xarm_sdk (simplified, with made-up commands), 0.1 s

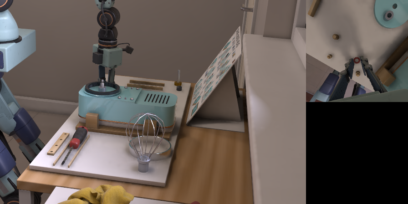R 373 93 758, -1 -1 -100, 74 -67 0, 25. Base. Camera 685 -1514 1366, -8 93 -35, 99 11 6
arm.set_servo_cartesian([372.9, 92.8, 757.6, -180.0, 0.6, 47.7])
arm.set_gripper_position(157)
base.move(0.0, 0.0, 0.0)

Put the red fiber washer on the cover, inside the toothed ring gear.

arm.set_servo_cartesian([372.7, 93.1, 756.9, -179.9, 0.6, 47.7])
arm.set_gripper_position(123)
base.move(0.0, 0.1, 0.0)
